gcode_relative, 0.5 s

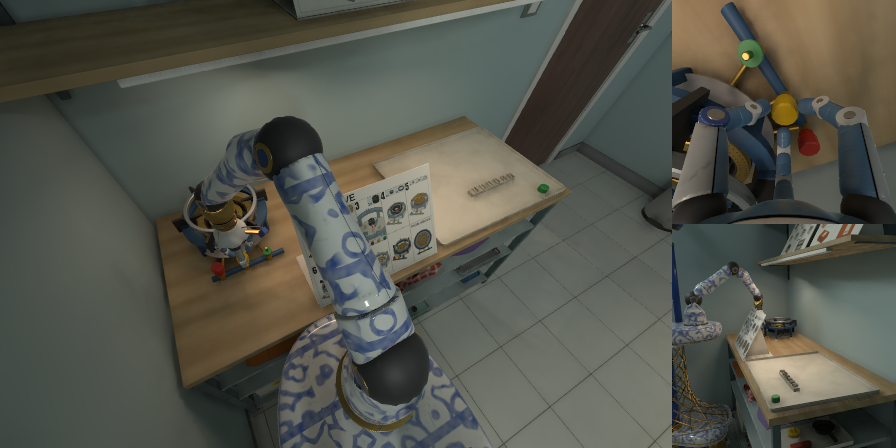R 535 161 877, -1 0 -100, -50 86 0, 37, tips 0 -26 145, 23 13 145, -24 13 146. Base. Camera 7 117 1601, 55 -28 -79, -46 -89 0

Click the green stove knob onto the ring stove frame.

G91 G1 X-0.3 Y0.3 Z9.6 A0.0 B0.0 C0.0 S42.5
M100 (thumb) 0.0 -3.7 1.8
M100 (index) 2.3 1.2 1.2
M100 (middle) -1.4 0.7 0.5
